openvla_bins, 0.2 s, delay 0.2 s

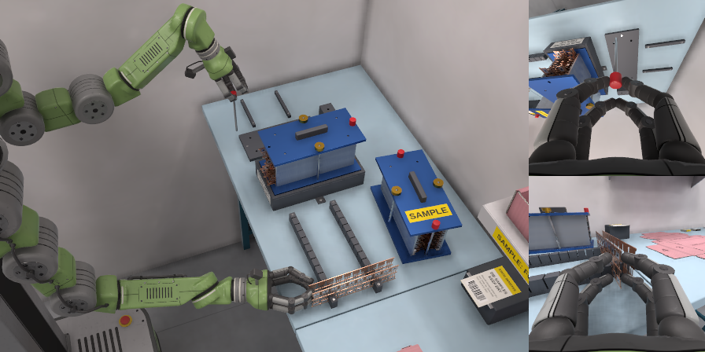R 105 276 1387, 100 -1 -3, -1 76 -65, 11, tips 19 -14 146, 18 14 146, -18 14 147, -18 -14 147. L -71 -235 1560, 44 53 72, -17 -74 65, 12, tips 18 12 146, 18 -16 146, -18 -6 146, -18 4 146. Base. Camera 1278, -3 -65 -76

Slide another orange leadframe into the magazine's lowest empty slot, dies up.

128 128 128 128 128 128 14 128 131 128 128 125 128 128 124 128 128 131 128 128 128 128 128 128 128 0 128 128 128 128 128 128 128 128 128 128 128 128 128 128 128
